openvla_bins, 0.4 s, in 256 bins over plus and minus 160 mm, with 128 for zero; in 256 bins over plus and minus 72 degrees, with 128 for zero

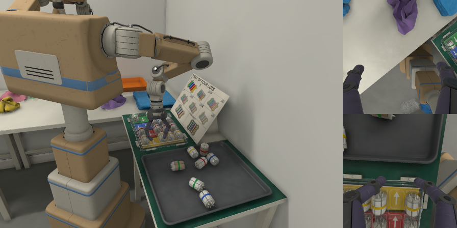R -65 110 983, 1 96 30, -93 12 -34, 50, tips 0 -33 146, 0 33 146. L -500 -373 1251, -5 89 45, 94 19 -28, 126, tips 0 75 146, 0 -74 147. Base. Camera 634, 5 -89 -45

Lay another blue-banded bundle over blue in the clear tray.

170 159 71 138 127 131 101 128 128 128 128 128 128 129 128 127 128 128 128 255 128 128 128 128 128 128 128 128 128
